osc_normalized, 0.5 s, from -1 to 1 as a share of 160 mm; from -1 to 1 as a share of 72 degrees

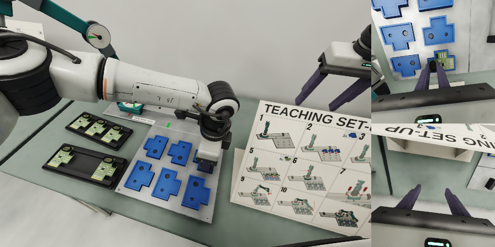R 443 -423 200, 18 -8 -98, 40 92 0, 78. L 374 -105 40, 0 0 -100, 92 -39 0, 20. Base. Head -7 49. Camera 147 -10 503, 65 -8 -75, -13 -99 0

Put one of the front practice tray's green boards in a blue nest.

[0.000, 0.000, 0.000, 0.000, 0.000, 0.000, -0.21, -0.003, 0.002, -0.001, -0.002, -0.001, 0.000, 0.46, 0.000, 0.000, 0.000, 0.000, 0.000]
